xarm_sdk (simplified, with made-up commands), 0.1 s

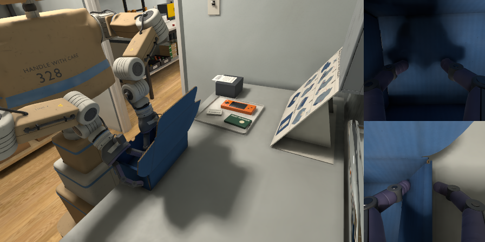R 470 -92 43, 75 7 -66, 3 -100 -7, 32, tips 0 -28 145, 0 21 145. L 416 57 19, 25 1 -97, 3 -100 0, 47, tips 0 32 146, 0 -31 147. Base. Camera 838 -388 525, -48 69 -54, 85 53 -8
right.set_servo_cartesian([470.1, -92.4, 42.7, -173.8, -48.6, -3.0])
right.set_gripper_position(216)
right.move_thumb(0.0, -27.8, 144.7)
right.move_index(0.0, 20.8, 144.7)
left.set_servo_cartesian([415.7, 57.5, 19.3, -179.8, -14.5, 1.8])
left.set_gripper_position(314)
left.move_thumb(0.0, 32.0, 146.2)
left.move_index(0.0, -31.1, 146.6)
base.move(0.0, 0.0, 0.0)

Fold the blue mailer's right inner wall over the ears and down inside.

right.set_servo_cartesian([471.0, -97.3, 40.9, -179.8, -49.7, 1.1])
right.set_gripper_position(143)
right.move_thumb(0.0, -21.8, 143.7)
right.move_index(0.0, 14.8, 143.7)
left.set_servo_cartesian([413.3, 58.8, 12.4, -179.8, -14.0, 1.9])
left.set_gripper_position(383)
left.move_thumb(0.0, 34.4, 146.9)
left.move_index(0.0, -39.1, 147.6)
base.move(0.0, 0.1, 0.0)
